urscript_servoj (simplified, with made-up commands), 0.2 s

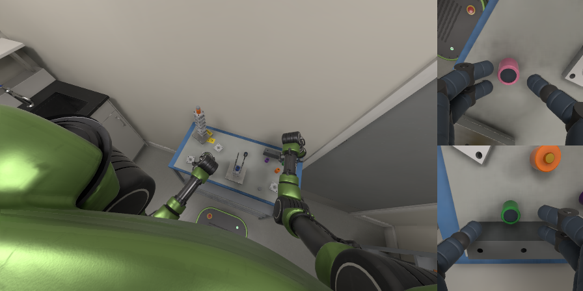R joints -4 18 76 -40 -92 -93, 580 -254 75, 0 0 -100, -9 100 0, 58, tips 0 -39 145, 12 37 146, -12 36 146. L joints -16 -22 114 -31 -65 -128, 375 192 56, 0 0 -100, 87 50 0, 35, tips 0 27 146, 12 -25 147, -12 -25 147. Torso joints 772. Base. Camera 95 23 910, 46 17 -87, 34 -94 0
right: servoj([-0.0730, 0.3074, 1.3203, -0.6945, -1.6030, -1.6178])
right: rq_move(138)
right: set_thumb([0.000, -0.039, 0.145])
right: set_index([0.012, 0.037, 0.146])
right: set_middle([-0.012, 0.036, 0.146])
left: servoj([-0.2738, -0.3778, 1.9949, -0.5329, -1.1425, -2.2427])
left: rq_move(184)
left: set_thumb([0.000, 0.027, 0.146])
left: set_index([0.012, -0.025, 0.147])
left: set_middle([-0.012, -0.025, 0.147])
set_torso([0.772])
set_base([0.000, 0.000, 0.0000])

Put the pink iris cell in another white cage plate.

right: set_middle([-0.012, 0.037, 0.147])
left: servoj([-0.2781, -0.3722, 1.9350, -0.5480, -1.0978, -2.2073])
left: set_index([0.012, -0.026, 0.147])
left: set_middle([-0.012, -0.026, 0.147])
set_base([0.000, 0.000, -0.0002])
